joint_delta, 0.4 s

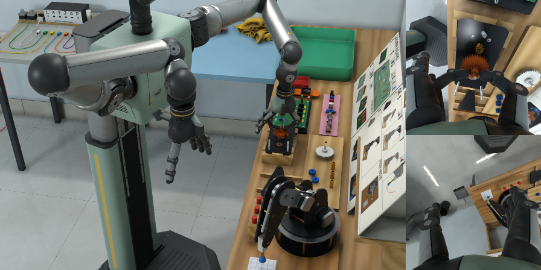R joints 159 51 -131 125 -84 40 61, 400 -295 396, 1 -1 -100, 0 100 -1, 126, tips 0 -75 145, 23 74 147, 0 74 147, -23 74 147. L joints 97 79 -118 125 -72 -7 -20, 351 375 78, -4 -5 -100, 90 44 -6, 17, tips 0 20 130, 23 -84 142, 0 -14 131, -23 -84 142. Torso joints 737. Camera 1134 -1301 1353, -46 68 -57, 84 54 -4

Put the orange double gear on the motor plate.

Ri500500500m500500500 L493499498494509492504485t500484490i500504502m500523484r500503502
